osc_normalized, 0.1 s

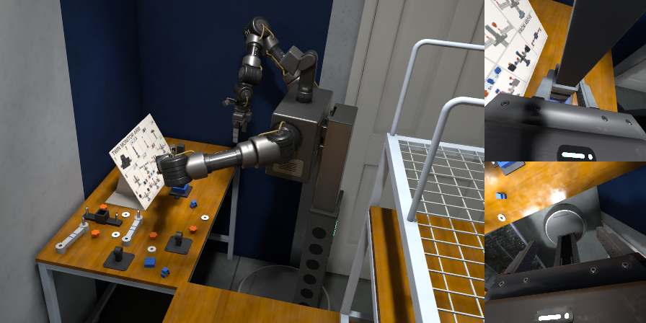R 330 -80 1082, 0 0 -100, 0 -100 0, 110. L 551 74 922, 13 -81 -57, -99 -16 0, 39. Base. Camera -217 1678 2013, 25 -83 -50, -94 -33 7

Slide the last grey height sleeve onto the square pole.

[0.000, 0.000, 0.000, 0.000, 0.000, 0.000, -1.00, 0.000, 0.006, -0.018, 0.000, 0.000, 0.000, 1.00, 0.000, 0.000, 0.000]
